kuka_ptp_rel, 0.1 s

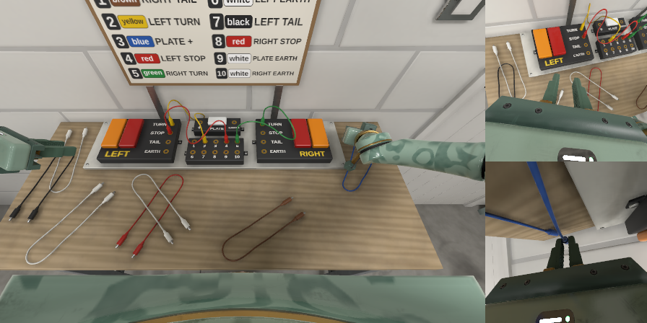R joints 66 48 -106 80 16 -54 -55, 588 -383 39, 76 -25 -59, 31 95 -1, 11. L joints 56 100 -74 127 87 -38 18, 391 396 215, 55 -25 -79, -42 -91 0, 26. Torso joints 431. Base. Head 0 57. Camera 108 0 604, 54 0 -84, 0 -100 0

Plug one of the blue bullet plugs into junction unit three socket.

R: PTP_REL {A1 1.73, A2 1.46, A3 1.02, A4 4.88, A5 5.07, A6 -4.34, A7 1.54}
R: GRIP(0.0)
L: PTP_REL {A1 0.08, A2 -0.02, A3 0.16, A4 0.07, A5 0.11, A6 -0.26, A7 0.15}
SET_torso({t1 -0.8})
